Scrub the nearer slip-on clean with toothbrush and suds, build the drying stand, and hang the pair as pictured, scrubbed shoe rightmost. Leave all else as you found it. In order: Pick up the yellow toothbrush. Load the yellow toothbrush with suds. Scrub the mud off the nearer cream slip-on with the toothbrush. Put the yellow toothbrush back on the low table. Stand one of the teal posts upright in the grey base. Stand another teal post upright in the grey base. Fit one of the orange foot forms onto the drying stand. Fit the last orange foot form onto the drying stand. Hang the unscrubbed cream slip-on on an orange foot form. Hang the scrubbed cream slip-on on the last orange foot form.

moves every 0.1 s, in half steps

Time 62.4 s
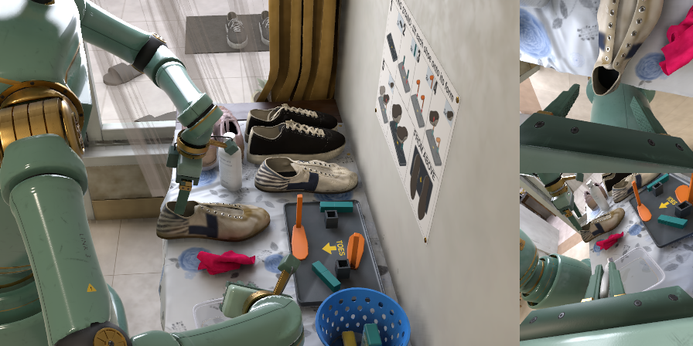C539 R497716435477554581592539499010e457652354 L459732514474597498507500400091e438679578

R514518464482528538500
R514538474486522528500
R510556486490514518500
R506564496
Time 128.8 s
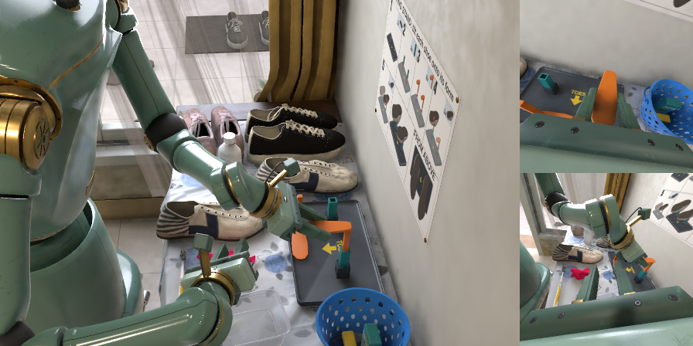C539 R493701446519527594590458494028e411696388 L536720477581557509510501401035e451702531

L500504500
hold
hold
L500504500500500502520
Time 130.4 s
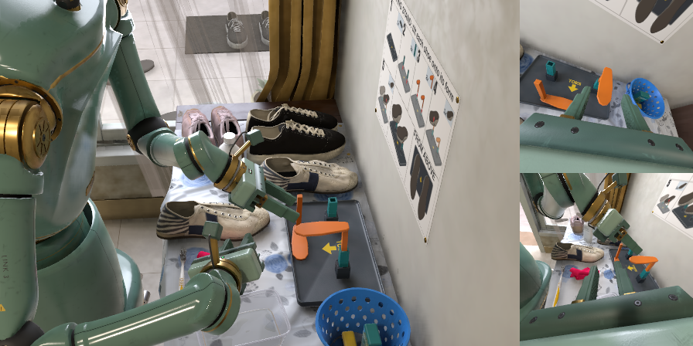C539 R496702452517535592592462497028e415696388 L519708479585552489504472404055e440709539

R535520578472502516500 L442492522444512490500
R539522586466504516500 L440492522444514494500
R541522588464504516500e596502539 L440492522444514496500e457508608
R541522588466504516500e600500553 L440492524444516498500e461498612
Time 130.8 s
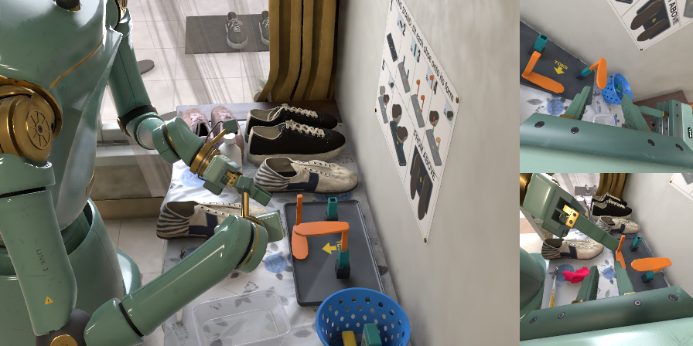C539 R503706469513555583596472503028e432697393 L508707483585540465495441420055e430713561

R541522588466506516500e604494561 L440492524446518502500e459490610
R541520586464506516500e604486567 L438492524446520504500e457482606
R543520586464506514500 L438490522446522506500
R543520588464508514500 L438490524446524508500
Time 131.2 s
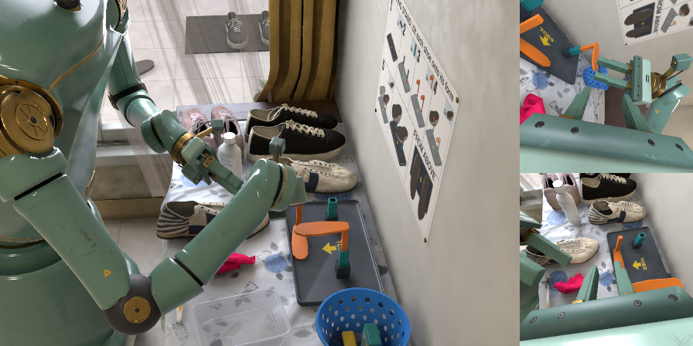C539 R513712490507577563599486506028e454694408 L493705488576521438487412455055e421710583

R543518588464508514500 L436490526448526510500
R541516586466508512500 L436490526452528512500
R539516582468506510500 L438492524454528512500
R534514568472506510500 L448494520462524510500
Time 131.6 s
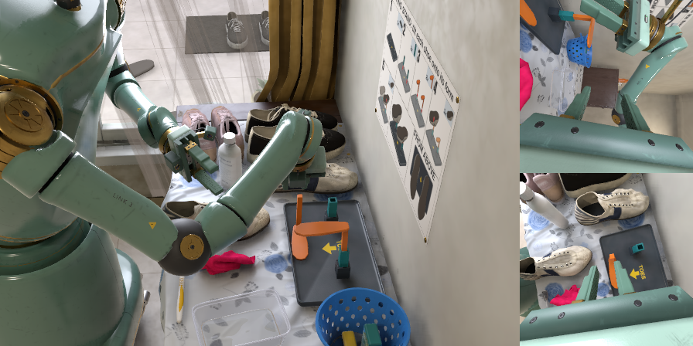C539 R521716509501590543600497504028e472684429 L480703493561502421491401490055e409702597

R524508548480506506500 L462494516472518508500
R514504526488504502500 L478496510484512504500
R504500510
hold
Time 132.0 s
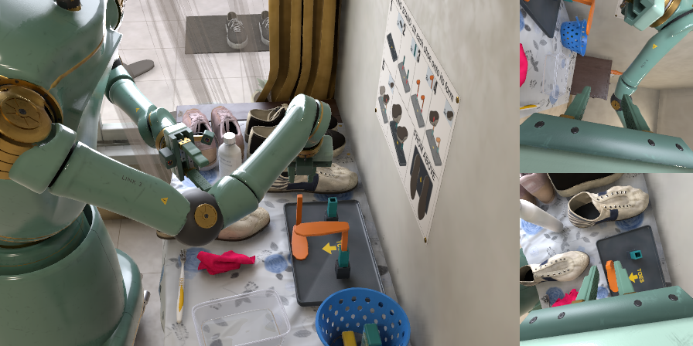C539 R524717514500594535600500502028e477679440 L477703495555496417493400500055e404700600

R500498500500500500500 L500498498500500500500
R500500500
hold
R498516500
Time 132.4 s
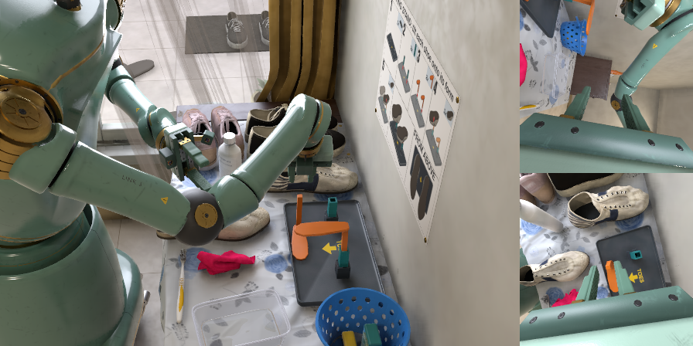C539 R524717514500594535600500502028e477679440 L477702495555496417493400500055e404700600

R498548500
R500568498
R500566498
R498548500
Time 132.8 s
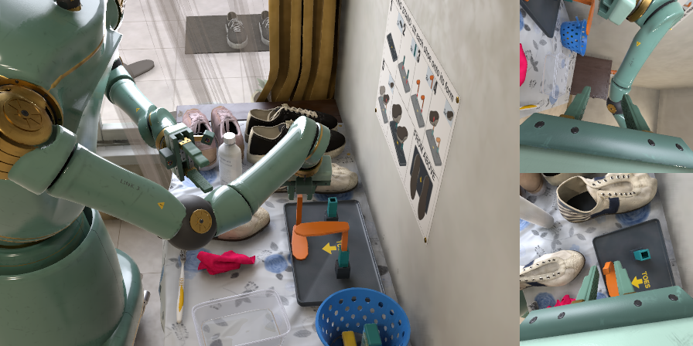C539 R524730514499594535600500502028e474683442 L477702495555496417493400500055e404700600

R498528500
R500514500
hold
hold
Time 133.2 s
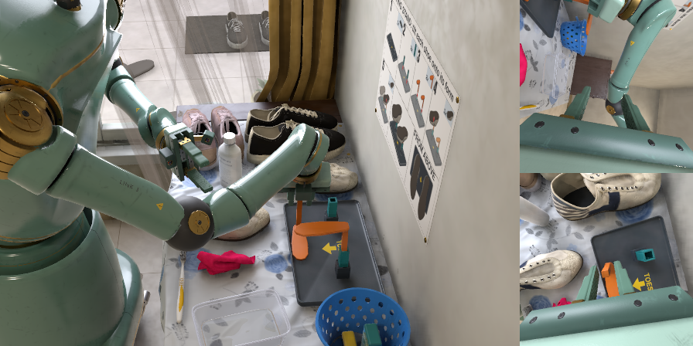C539 R524733514500594535600500502028e473684442 L477702495555496417493400500055e404700600

hold
R498498500500500500472
hold
hold
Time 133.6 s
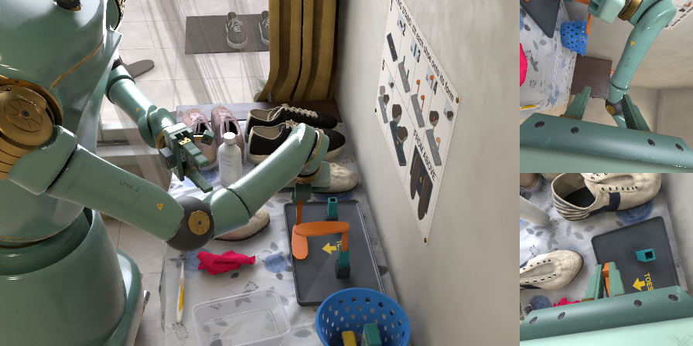C539 R524733514500594535600500502010e473684442 L477702495555496417493400500055e404700600

hold
hold
hold
R500462498500502500500
